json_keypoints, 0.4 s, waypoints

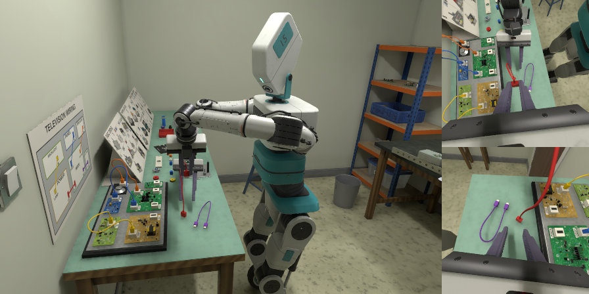R 466 108 909, 8 57 -82, 99 -14 0, 42. L 470 215 1090, 0 -39 -92, -100 -1 0, 20. Base. Camera 499 1168 1565, -15 -92 -37, -99 15 2
{"right": {"points": [456.7, 39.5, 1007.2, 435.3, 112.0, 909.0, 496.4, 103.3, 908.7]}, "left": {"points": [469.7, 262.3, 1200.1, 449.8, 214.8, 1089.9, 489.6, 215.2, 1089.8]}, "base": [0.0, 0.0, 0.000]}

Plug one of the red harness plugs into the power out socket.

{"right": {"points": [426.2, 63.3, 992.6, 430.0, 139.3, 894.8, 484.3, 110.0, 893.7]}, "left": {"points": [469.7, 262.4, 1200.9, 459.8, 214.9, 1090.7, 479.8, 215.1, 1090.6]}}
